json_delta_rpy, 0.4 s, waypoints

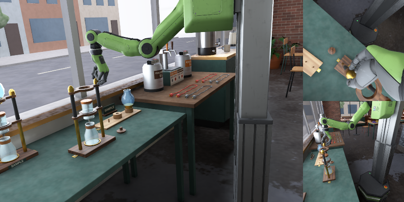R 631 -199 349, 59 -14 -80, -78 17 -60, 26, tips 15 27 125, 24 66 125, 6 71 126, -10 41 66. Base. Camera 3 1015 595, 26 -93 -28, -97 -25 -7

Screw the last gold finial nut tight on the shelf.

{"arm": {"position": {"x": 0.3, "y": -0.5, "z": 0.0}, "rotation": {"roll": 0.0, "pitch": 0.1, "yaw": -0.5}, "grip": 0.07, "thumb": {"thumb_x": 1.0, "thumb_y": 15.0, "thumb_z": -4.5}, "index": {"index_x": -0.9, "index_y": -6.4, "index_z": -1.7}, "middle": {"middle_x": 0.3, "middle_y": -6.8, "middle_z": -2.1}, "ring": {"ring_x": 0.0, "ring_y": 0.0, "ring_z": -3.0}}}
